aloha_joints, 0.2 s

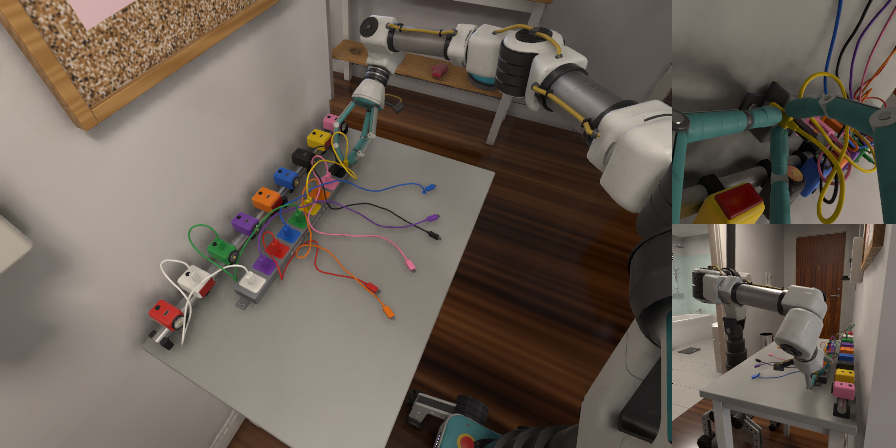R joints 87 57 -90 47 140 -92 -103, 614 -430 38, 1 76 -65, 1 65 76, 9, tips 0 -9 196, 12 1 198, -12 2 198. Torso joints 279. Base. Camera 277 201 681, 32 -53 -79, -88 -47 -4
[1.522, 0.994, -1.570, 0.813, 2.442, -1.606, -1.791, 0.05, 0.000, -0.009, 0.196, 0.012, 0.001, 0.198, -0.012, 0.002, 0.198, 0.279, 0.000, 0.000, 0.000]

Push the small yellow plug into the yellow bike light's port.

[1.537, 1.017, -1.582, 0.883, 2.428, -1.568, -1.759, 0.04, 0.000, -0.008, 0.197, 0.011, 0.002, 0.197, -0.011, 0.003, 0.197, 0.279, 0.000, 0.000, 0.000]
